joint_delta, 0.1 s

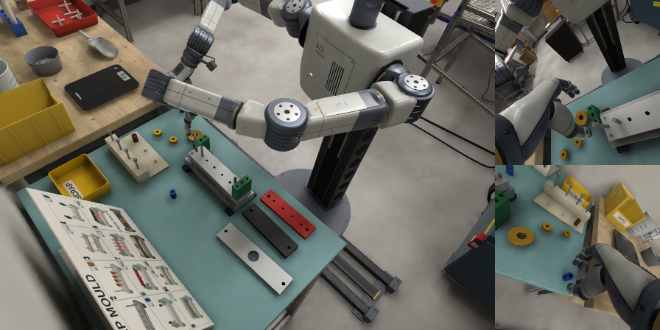R joints 60 83 -72 128 51 -57 52, 469 -335 903, 0 0 -100, 100 4 0, 40, tips 15 19 124, 24 74 126, 6 75 125, -10 40 66, -21 39 59. L joints 89 -11 -86 44 122 -103 -103, 495 -127 980, 0 0 -100, 96 29 0, 78, tips 15 0 124, 24 -93 125, 7 -93 125, -10 -40 66, -21 -39 59. Torso joints 664. Base. Camera 784 535 1709, -36 -49 -79, -84 54 5

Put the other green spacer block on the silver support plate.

R500501500501500501500500t500500500m500501500r500500500l501500500 L470496492495476515479501t500500500i500500500m500500500r500499500l499500499 B500500500
